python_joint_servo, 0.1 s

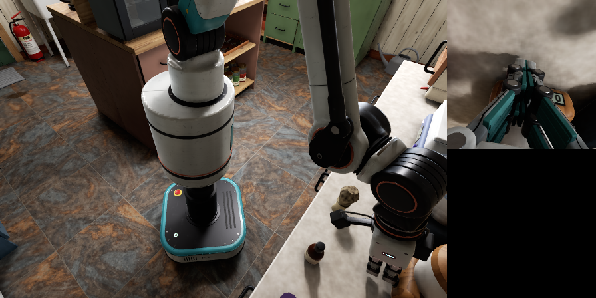R joints 59 40 150 6 73 -19, 378 -534 40, 24 -20 -95, 65 76 0, 0. Torso joints 167. Camera 51 -638 539, 7 67 -74, 100 -9 1
arm.servo_j([1.035, 0.699, 2.616, 0.107, 1.273, -0.340])
arm.gripper.move(0.000)
torso.move(0.167)

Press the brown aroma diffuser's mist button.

arm.servo_j([1.035, 0.699, 2.616, 0.108, 1.271, -0.340])
